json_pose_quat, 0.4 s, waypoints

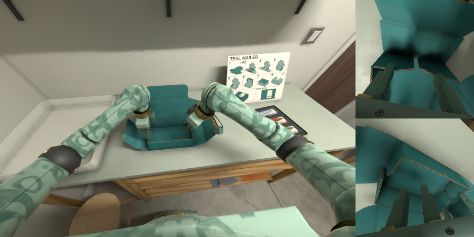R 439 -84 131, 18 34 -92, -72 69 11, 20. L 480 100 80, 1 0 -100, 100 -2 1, 63. Base. Head -6 49. Camera 130 -8 549, 66 -7 -75, -10 -99 0
{"right": {"position": [0.439, -0.084, 0.131], "rotation": [0.151, -0.377, 0.906, 0.123], "gripper": 0.020}, "left": {"position": [0.480, 0.100, 0.080], "rotation": [0.005, 0.715, 0.699, 0.005], "gripper": 0.063}, "base": [0.000, 0.000, 0.000], "head": [-0.101, 0.849]}

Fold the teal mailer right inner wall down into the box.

{"right": {"position": [0.468, -0.198, 0.141], "rotation": [0.125, -0.128, 0.979, 0.101]}, "left": {"position": [0.480, 0.100, 0.074], "rotation": [0.001, 0.715, 0.700, 0.001]}, "head": [-0.105, 0.849]}
